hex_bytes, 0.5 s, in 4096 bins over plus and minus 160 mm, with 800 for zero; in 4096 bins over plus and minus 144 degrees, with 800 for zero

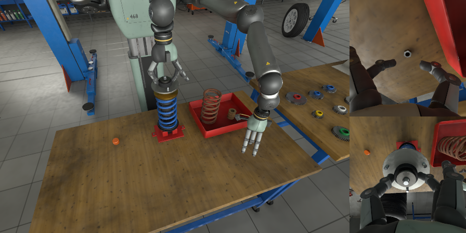R -42 357 558, 0 100 0, 95 1 30, 50, tips 0 -38 145, 23 78 145, 0 29 147, -23 85 143. L 356 640 481, 0 100 0, 36 -1 93, 47, tips 0 33 129, 23 -103 129, 0 -31 130, -23 -103 129. Base. Camera 686, -1 72 70, 100 2 0

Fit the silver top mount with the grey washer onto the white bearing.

80980083D800800800B8C8008008008008008008008008008008008008008008008008008009FE800800800800800800800800800800800800800800800
